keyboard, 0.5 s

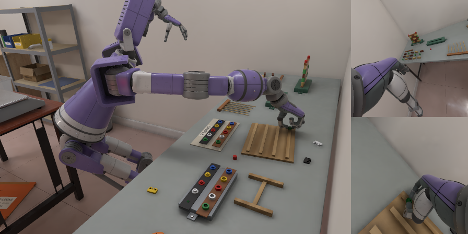R 435 525 921, 0 100 0, 99 0 -12, 5, tips 18 32 107, 19 60 109, 7 44 67, -10 41 59. L -15 232 1539, 0 100 0, -99 0 -13, 96, tips 15 12 123, 21 -106 124, 4 -106 125, -13 -107 122. Camera 541, -3 43 90, 100 6 0

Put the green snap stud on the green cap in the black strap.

R> a51 r31 s45 x5
